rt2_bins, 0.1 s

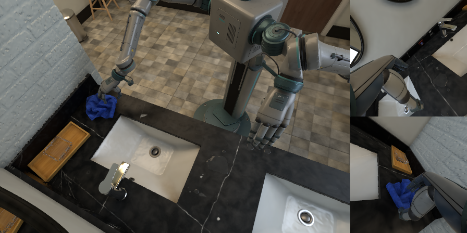R 733 -160 873, 19 -3 -98, 97 -13 19, 55, tips 15 12 121, 21 82 123, 4 82 123, -12 83 119, -28 84 106. L 407 440 1124, 0 0 -100, -90 -44 0, 93, tips 15 10 122, 21 -103 119, 4 -105 123, -13 -106 119, -28 -102 98. Camera 719 540 1643, -22 -46 -86, -83 56 -9

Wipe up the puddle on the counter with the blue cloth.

0 131 131 121 127 127 121 104 128 128 128 128 128 128 128 128 128 128 128 128 128 128 128 128 128 128 128 128 128 0 128 128 128 128 128 128 128 128 128 128 128 128 128 128 128
